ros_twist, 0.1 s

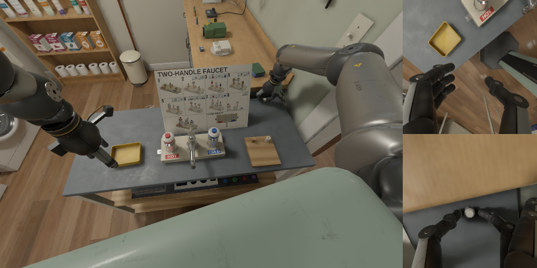R 643 -563 22, 16 -10 -98, -31 -95 5, 31, tips 0 -25 145, 23 101 131, 0 24 146, -23 101 131. L 383 186 260, 1 0 -100, -81 -59 -1, 58, tips 0 38 145, 23 -37 147, 0 -37 147, -23 -36 146. Base. Head -17 57. Camera 122 -22 672, 52 -16 -84, -29 -96 0

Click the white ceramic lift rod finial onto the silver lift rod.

right_twist: {linear: {x: 0.000, y: 0.000, z: 0.000}, angular: {x: 0.00, y: 0.00, z: 0.00}}
right_gripper: {position: 0.024}
right_thumb: {thumb_x: 0.000, thumb_y: 0.046, thumb_z: 0.000}
right_index: {index_x: 0.000, index_y: 0.000, index_z: 0.000}
right_middle: {middle_x: 0.000, middle_y: -0.040, middle_z: 0.000}
right_ring: {ring_x: 0.000, ring_y: 0.000, ring_z: 0.000}
left_twist: {linear: {x: 0.000, y: 0.000, z: 0.000}, angular: {x: 0.00, y: 0.00, z: 0.00}}
left_gripper: {position: 0.058}
left_thumb: {thumb_x: 0.000, thumb_y: 0.000, thumb_z: 0.000}
left_index: {index_x: 0.000, index_y: 0.000, index_z: 0.000}
left_middle: {middle_x: 0.000, middle_y: 0.000, middle_z: 0.000}
left_ring: {ring_x: 0.000, ring_y: 0.000, ring_z: 0.000}
cmd_vel: {linear: {x: 0.000, y: 0.000}, angular: {z: 0.00}}
head: {pan: 0.00, tilt: 0.00}
